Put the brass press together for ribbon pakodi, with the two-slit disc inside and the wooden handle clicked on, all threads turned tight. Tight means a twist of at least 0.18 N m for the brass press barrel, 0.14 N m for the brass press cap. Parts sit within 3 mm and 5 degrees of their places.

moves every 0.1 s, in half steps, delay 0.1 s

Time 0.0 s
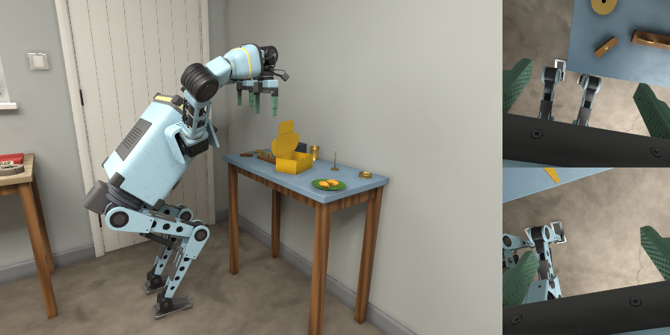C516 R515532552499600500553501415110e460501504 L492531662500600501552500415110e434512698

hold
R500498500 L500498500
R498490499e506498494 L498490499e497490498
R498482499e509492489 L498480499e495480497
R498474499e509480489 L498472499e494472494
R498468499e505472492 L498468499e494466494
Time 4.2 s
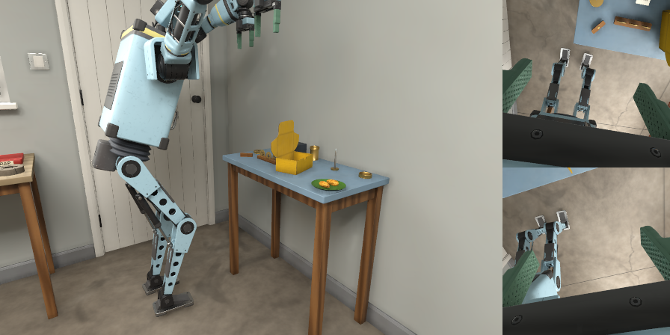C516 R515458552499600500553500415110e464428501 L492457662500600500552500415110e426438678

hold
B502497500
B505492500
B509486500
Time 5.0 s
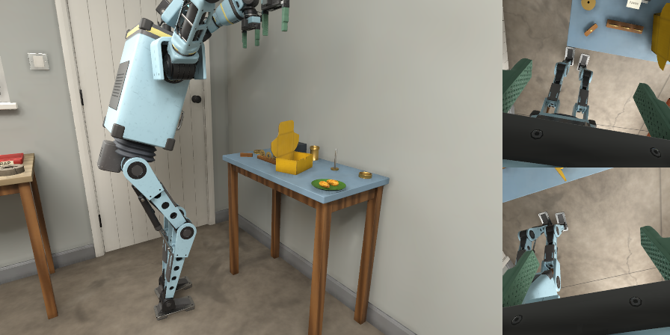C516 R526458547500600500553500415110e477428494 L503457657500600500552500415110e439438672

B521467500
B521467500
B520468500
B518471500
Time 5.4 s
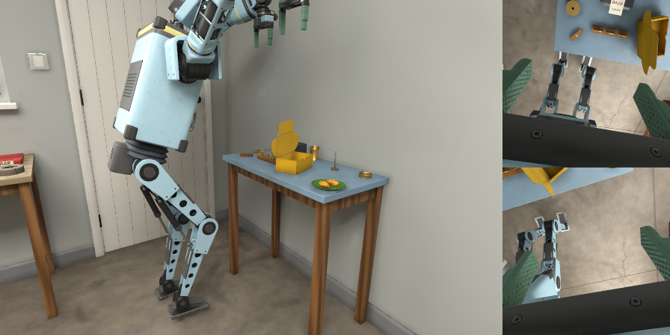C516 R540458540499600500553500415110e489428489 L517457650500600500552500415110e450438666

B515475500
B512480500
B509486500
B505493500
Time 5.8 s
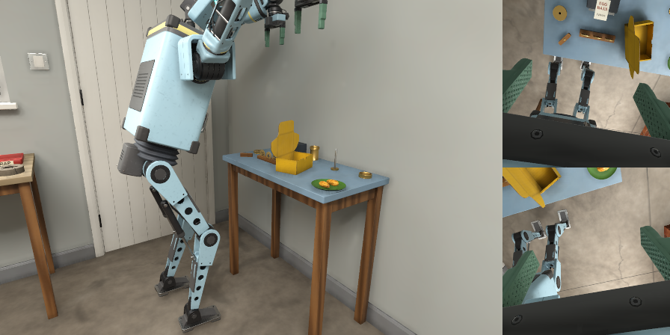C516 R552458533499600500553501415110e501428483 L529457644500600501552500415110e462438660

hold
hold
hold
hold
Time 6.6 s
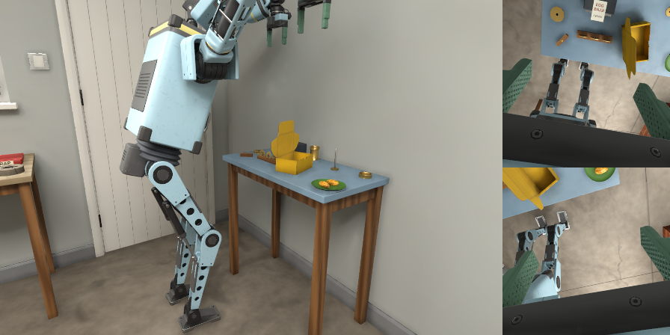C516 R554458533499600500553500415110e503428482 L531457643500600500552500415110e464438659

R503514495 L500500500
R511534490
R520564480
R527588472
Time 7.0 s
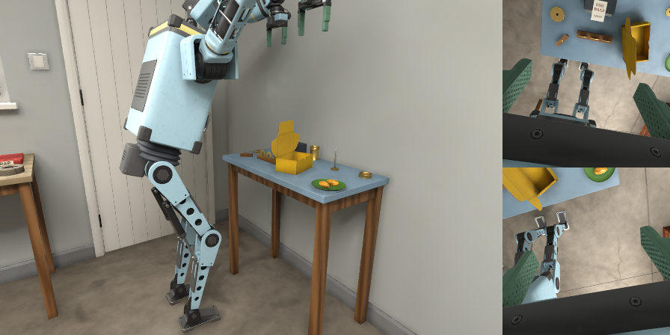C516 R555463532500600500553500415110e505433478 L531457643500600500552500415110e465438659

R532604466
R533614464
R536616464
R536616464
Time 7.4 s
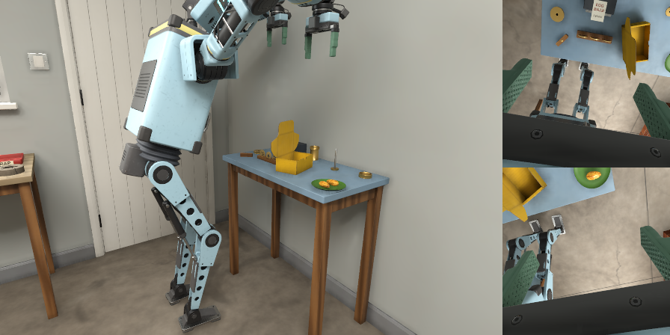C516 R562487524499600500554501416110e509447470 L531457643500600500552500415110e465438659

R533616464
R533616464498500499500e512566477
R536616464e513560484
R536616464e514558490
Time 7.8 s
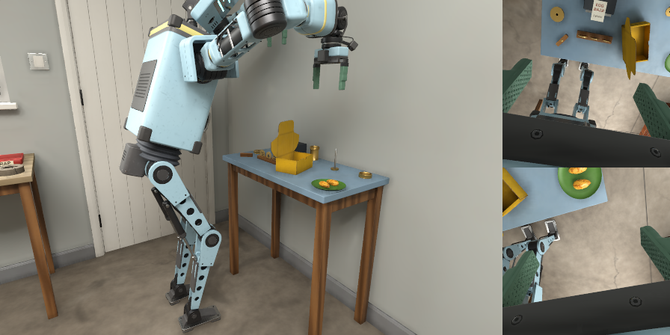C516 R569513516500600500554501416110e513463465 L531457643500600500552500415110e464438659

R533616464
R533616464
R533612464
R531612463
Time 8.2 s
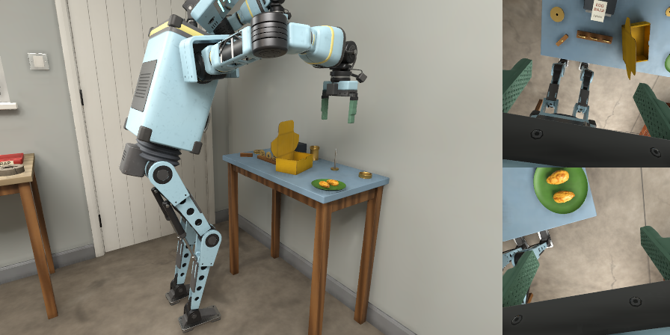C516 R577539509499600501554501416110e516477463 L531457643500600501552500415110e464438659

R533614464497502501500
R533614464
R530612465
R528598468
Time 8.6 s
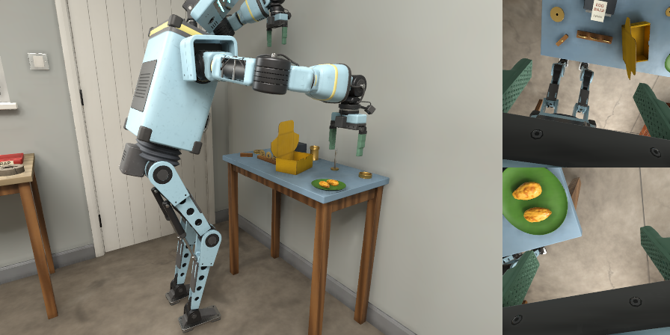C516 R584564501499600500553501415110e517503465 L531457643500600501552500415110e464438659

R521572478
R514542485
R507520493
hold
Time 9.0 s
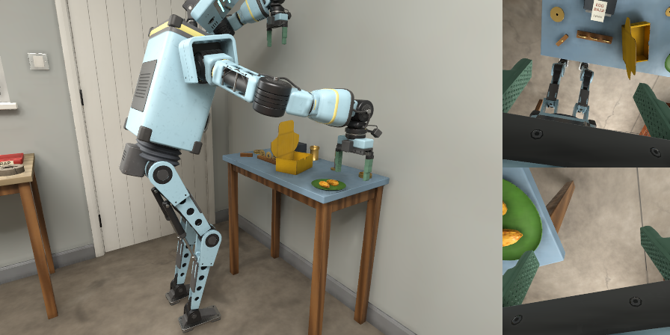C516 R588578497499600500553500415110e517511469 L531457643500600501552500415110e464438659

hold
hold
hold
R507500512502500497500
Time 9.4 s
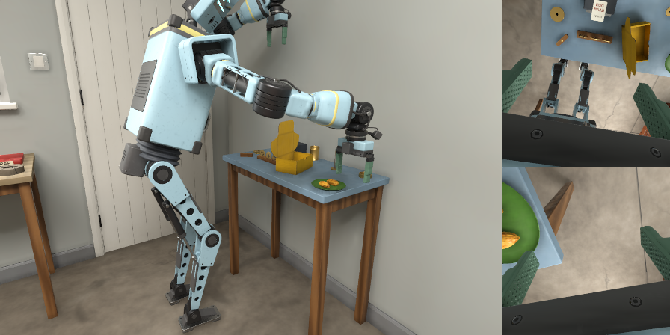C516 R588578497500600500553500415110e517511469 L531457643500600500552500415110e465438659

R514504526504500493500
R525508550507500490500
R537510572510500485488
R548512588513500480500
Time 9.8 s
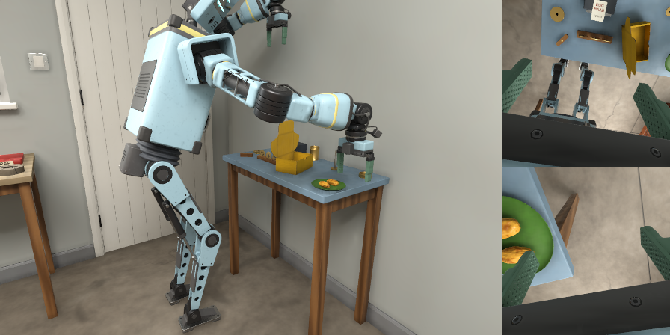C516 R594580507508600505553500415106e519517473 L531457643500600501552500415110e465438659

R554512600515500477481
R556512605516500475500
R554514604515500477489
R553514601512500482500
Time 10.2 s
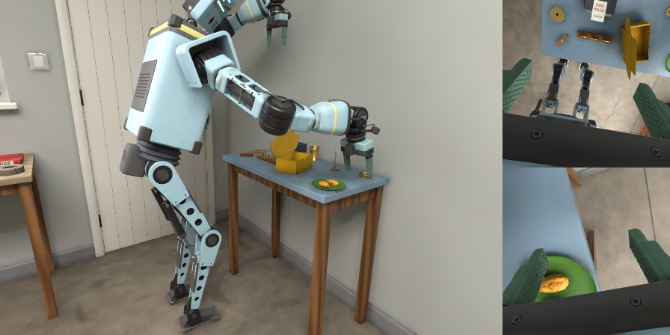C516 R606582530525595516553500415076e524527485 L531457643500600501552500415110e465438659

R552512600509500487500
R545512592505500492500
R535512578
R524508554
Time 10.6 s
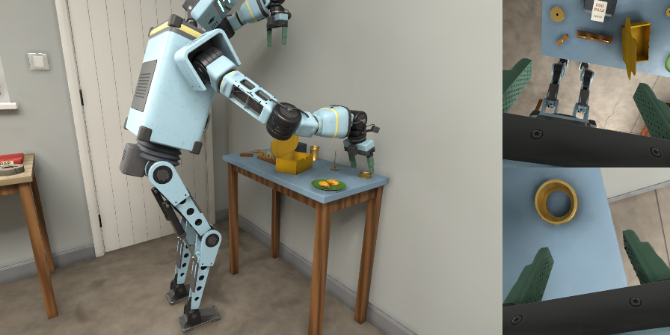C516 R617584550531593520553500415076e531532503 L531457643500600501552500415110e465438659

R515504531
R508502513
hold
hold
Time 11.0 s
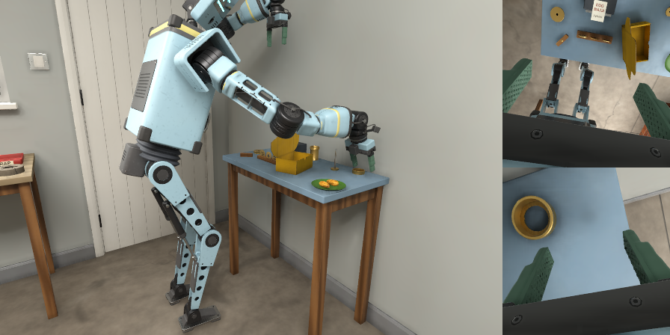C516 R619585554532593520553500415076e533532508 L531457643500600501552500415110e465438659

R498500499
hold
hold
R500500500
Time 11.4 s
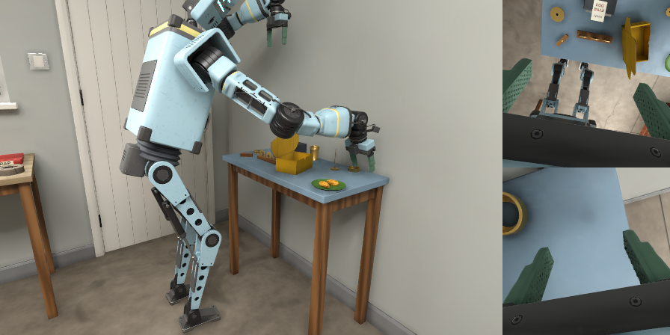C516 R619585554532593520553500415076e532532508 L531457643500600501552500415110e465438659

R499500504500498500500
R497498515500496500500
R495496533500492500500
R492494552500486500500
R491492566499484502500
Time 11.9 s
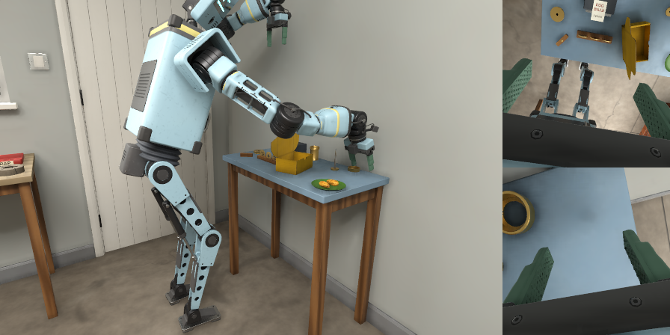C516 R619584559531593522557500418076e533532511 L531457643500600501552500415110e465438659

R489492569499486502500
R491492558500490500500
R494494539
R499496521
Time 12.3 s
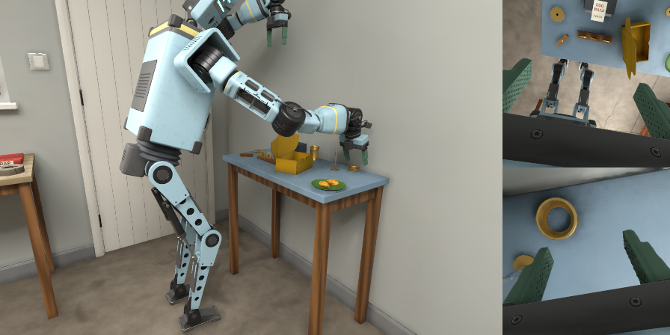C516 R617582573528593524565500424076e535532518 L531457643500600501552500415110e465438659

hold
R499500502
hold
hold
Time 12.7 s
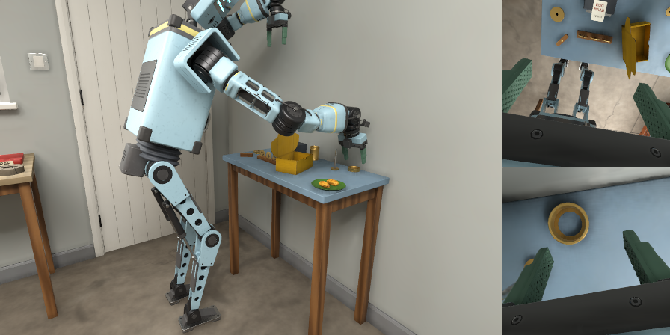C516 R616582574528593524565500424076e535532519 L531457643500600501552500415110e465438659

R495492490
R488482478
R477464459
R465448439e485488416
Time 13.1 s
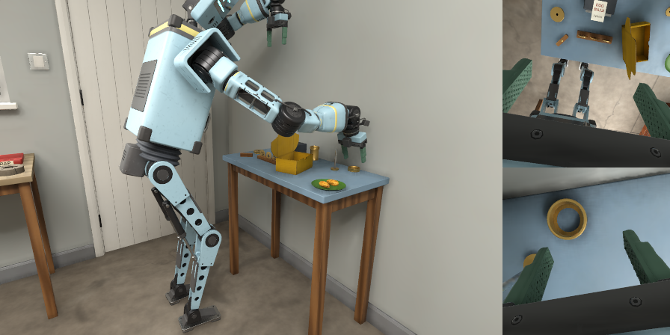C516 R615580572528593524565500424076e535532516 L531457643500600500552500415110e465438659

R458438425e481478401
R452432419
R451430418
R452428419
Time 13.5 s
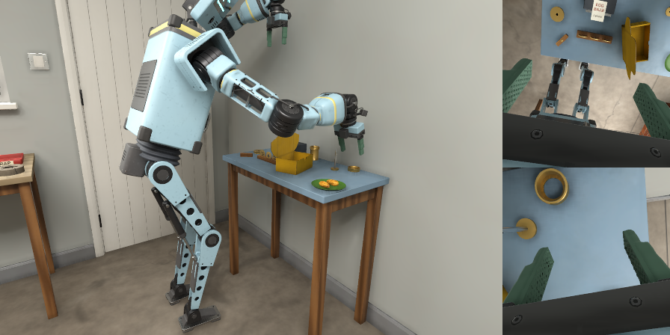C516 R604565554529593524565500424076e528526490 L531457643500600500552500415110e465438659

R456432424500500500500
R463442433
R474460452
R482474472
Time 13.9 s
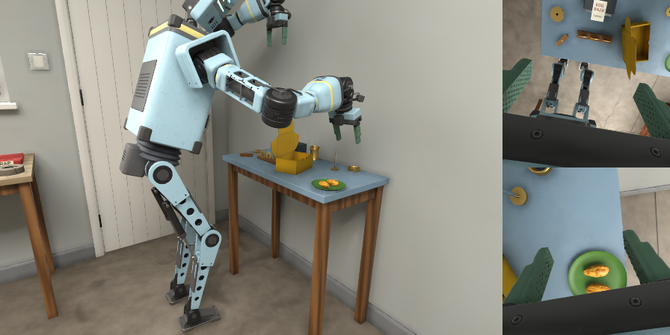C516 R595552539529593524564499423076e521515474 L531457643500600500552500415110e465438659

R492488487
hold
hold
hold
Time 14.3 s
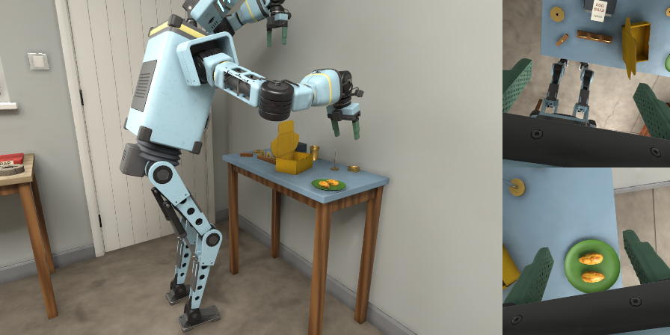C516 R593550536528593524564500424076e520513472 L531457643500600500552500415110e465438659

hold
B500500504
B501500517
B502500534
B503500549
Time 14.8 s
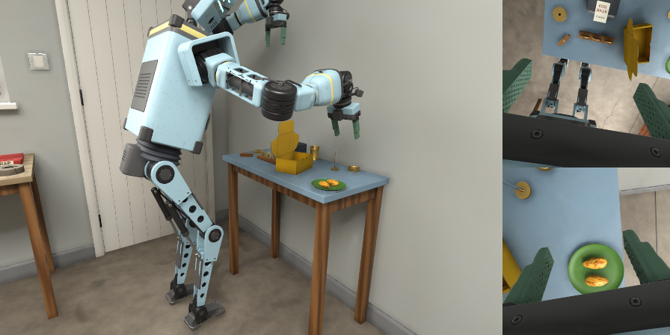C516 R595550545527593525568500427076e526513478 L528457648500600501557500418110e461438661

B503500559
B503500563
B503499560
B503499551
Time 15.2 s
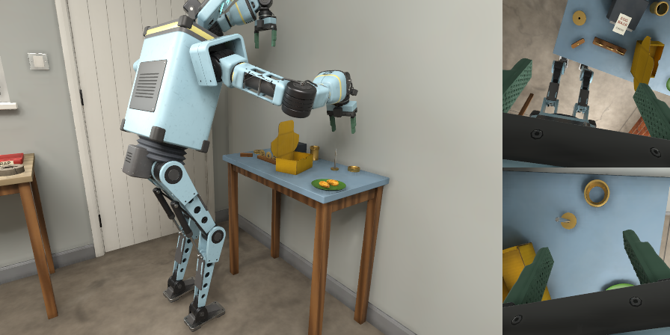C516 R599550578522593530581500441076e544513499 L514457668500600500571500430110e446438667

B502500538
B501500521
hold
hold
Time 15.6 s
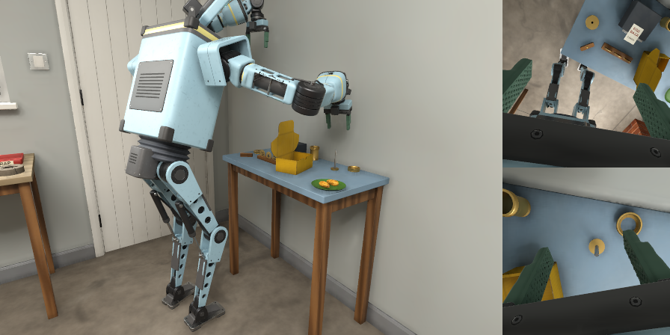C516 R599550592520593531585500447076e550513509 L507457675500600500576500435110e439438669

hold
hold
hold
hold
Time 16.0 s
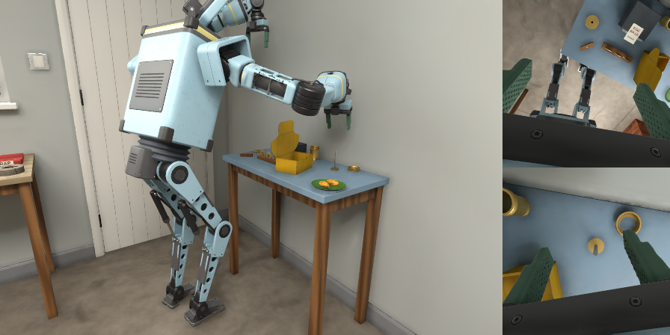C516 R599550592520593531585500447076e550513509 L508457674500600501576500435110e440438669

hold
hold
R505510496499506502500
R512524493497516505497
R520546487495530508500
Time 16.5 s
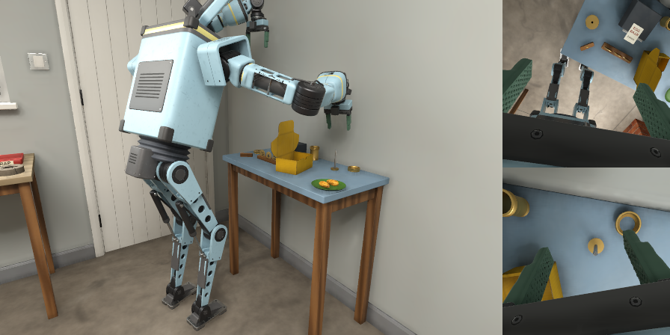C516 R600552591520593530583500444076e550514509 L508457674500600501576500435110e440438669

R529566481493544510500
R538584475492556512496
R542592472491562511494
R539586473490560508500
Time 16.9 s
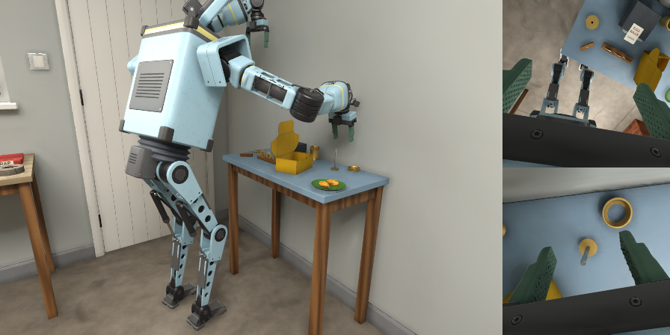C516 R607567586520596518557503418067e550523517 L508457674500600501576500435110e440438669

R534574477492552505500
R523550484494536501500
R513530492496520499500
R508512495497510501500
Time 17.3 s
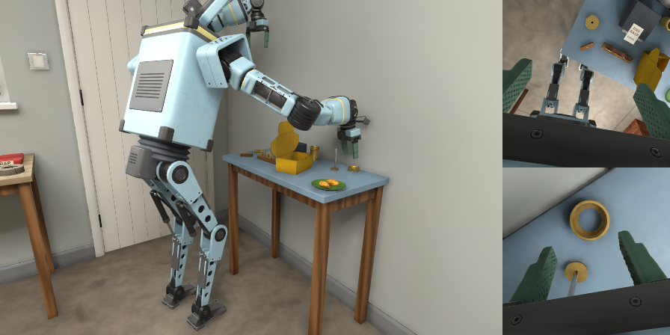C516 R614581583520598507528501404067e549528522 L508457674500600501576500435110e440438669

hold
hold
hold
R503506499
R506516502
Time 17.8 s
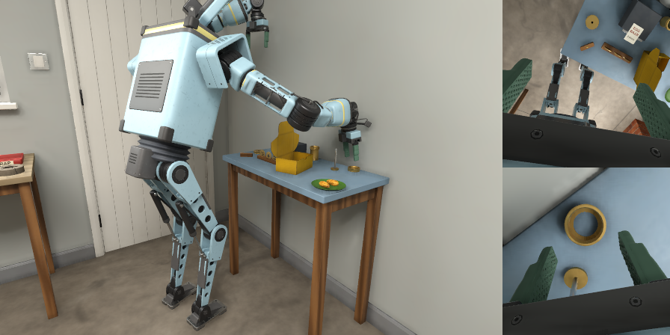C516 R615582582520598505524500403067e549528524 L508457674500600501576500435110e440438669

R509530504501500498500
R514540504
R512544503
R513540502
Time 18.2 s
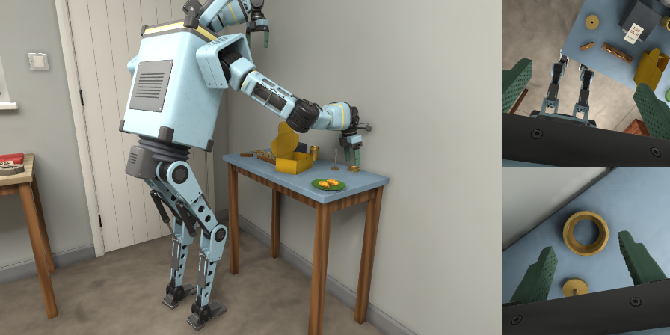C516 R617588583520598505524500403067e549530527 L508457674500600501576500435110e440438669

R508530503
R503516502
R500508500
hold
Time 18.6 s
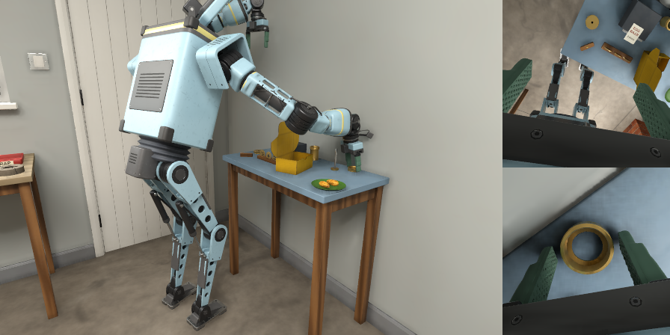C516 R619595583520598505524500403067e548532531 L508457674500600501576500435110e440438669

hold
R500498500500500500460
R501498498500500500460
R501500498500500500460
hold
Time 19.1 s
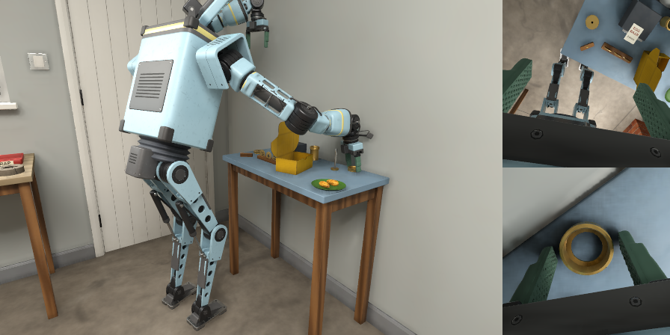C516 R619595583521598505524500403067e548532531 L508457674500600501576500435110e440438669

hold
R499500502
R499500502500500500460
R500500500500500500490
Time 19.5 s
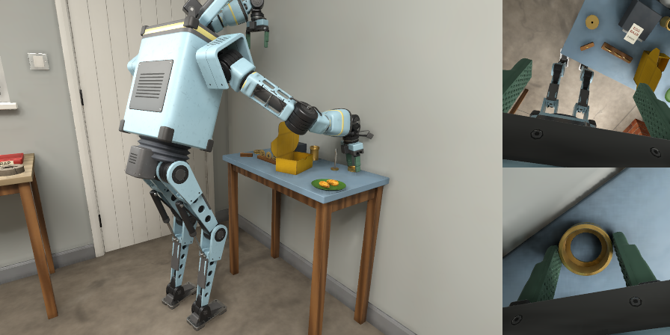C516 R619595583520598505524500403053e548532531 L508457674500600501576500435110e440438669

R500500500500500500490
R500500500500500500490
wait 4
R500494500
R498484499
R490462489
R480440475
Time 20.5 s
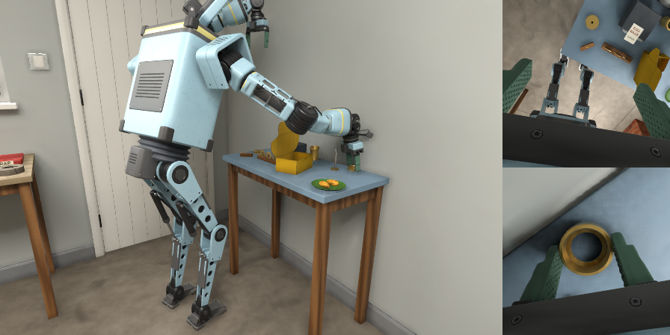C516 R619594583521598505524500403053e548532530 L508457674500600501576500435110e440438669

R470424462
R462420452
R462428452500500500500
R467440459
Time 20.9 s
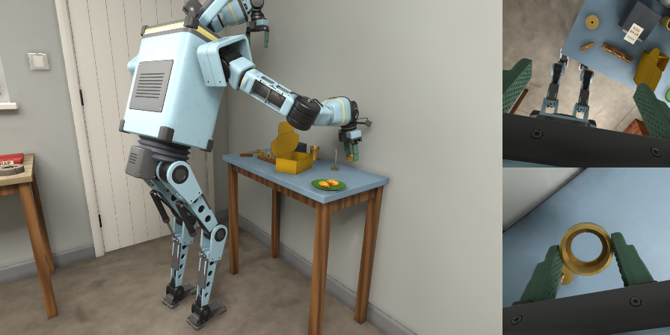C516 R612579575521598505524500403053e548525515 L508457674500600501576500435110e440438669

R475458472e497454453
R485474483
R494488491
hold
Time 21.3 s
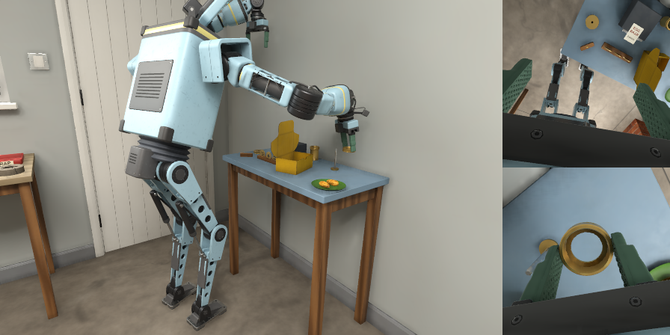C516 R606569568521598505524500403053e547515504 L508457674500600500576500435110e440438669

hold
R500498500 B500500499
B497501490
B492502473
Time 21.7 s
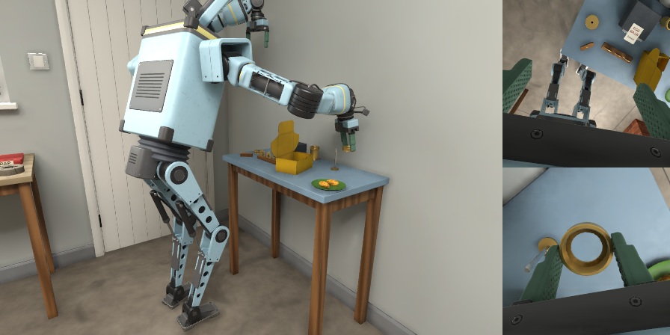C516 R606569567520598505524500403053e546515504 L508457674500600501576500435110e440438669

B487503456
B483504444
B481505440
B483505443
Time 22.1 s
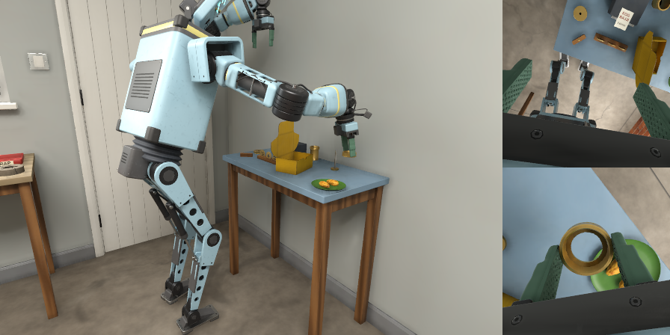C516 R595569533521598502507500400053e526515481 L516457654500600501564500423110e448438661

B486504453
B491502469
B497501487
hold
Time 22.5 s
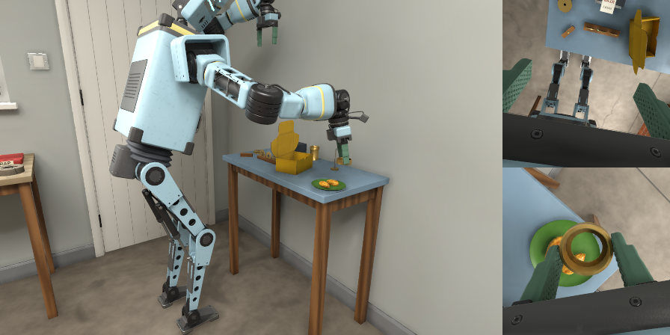C516 R585569513521598500497500400053e511515468 L519457642500600501556501417110e453438655

hold
hold
hold
R498500499
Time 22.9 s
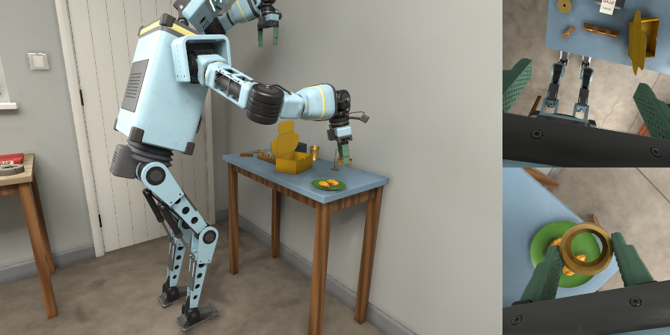C516 R586569514521598499497500400053e512515469 L520457643500600501556500417110e453438656

hold
hold
hold
hold
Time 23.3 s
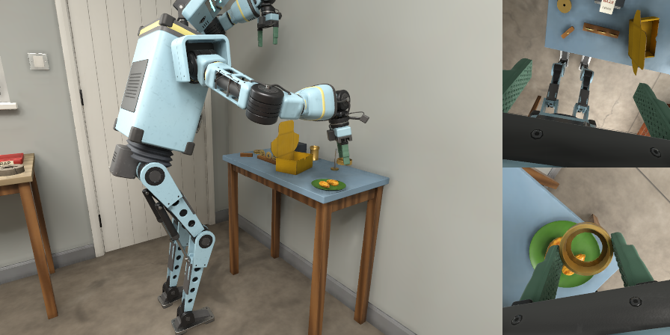C516 R586569514521598499497500400053e512515469 L520457643500600500556500417110e453438656

R500490500
R500476500
R499442502
R497408505
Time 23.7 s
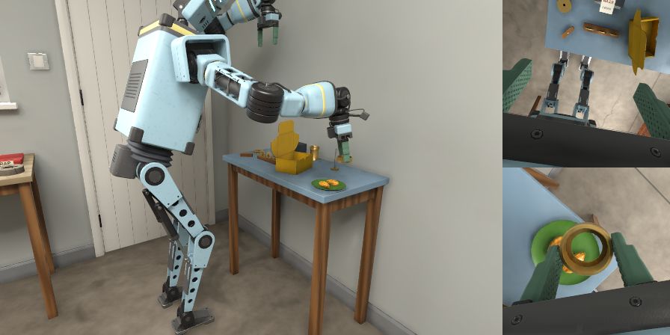C516 R586563514521598499497500400053e513512468 L520457643500600501556500417110e453438656

R492388512
R486382522
R475388534
R466398545502500501500e521468511
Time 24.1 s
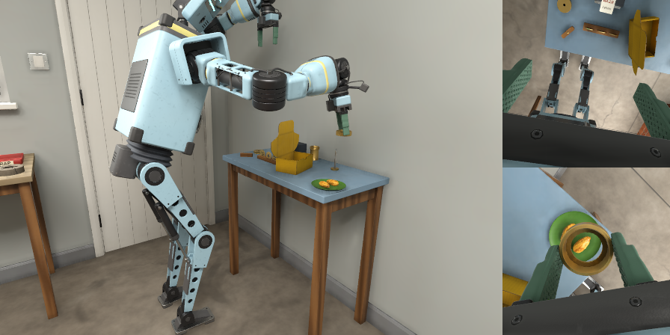C516 R583538519521598499497499400053e516505468 L520457643500600501556500417110e453438656

R452412559e525468516
R440424573e531492532
R433440585e537502543
R428454592e539492549
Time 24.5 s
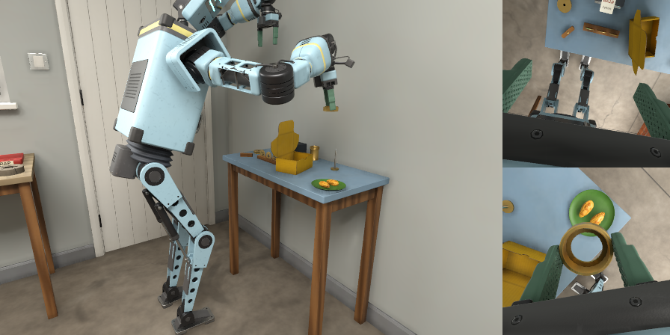C516 R570520534522598499498500400053e523501475 L520457643500600501556500417110e453438656

R426470595e539484549
R424482599e541476555
R421494599e541476562
R420500601503500502500e540476571
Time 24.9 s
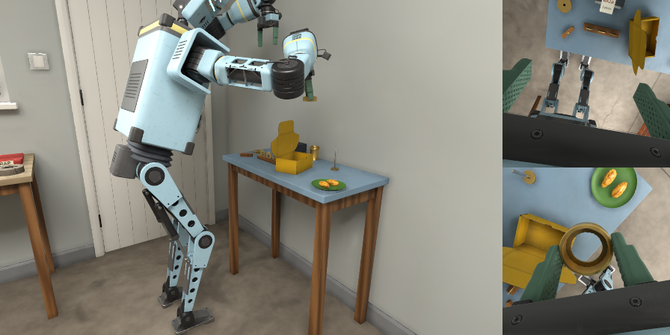C516 R554516555522598498498499400053e532496487 L520457643500600501556500417110e453438656

R419508602e538474577
R419516602e535466582
R420524601e530458589
R421530599e524452592
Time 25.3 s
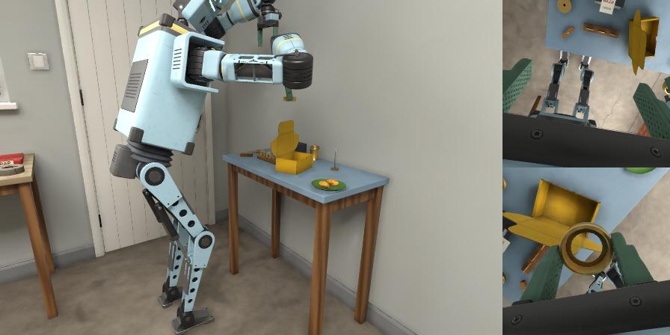C516 R537519576522598499497500400053e540489505 L520457643500600501556500417110e453438656

R421538596e517450599
R425542594e511466605
R427552591e504502615
R428560589e496524617
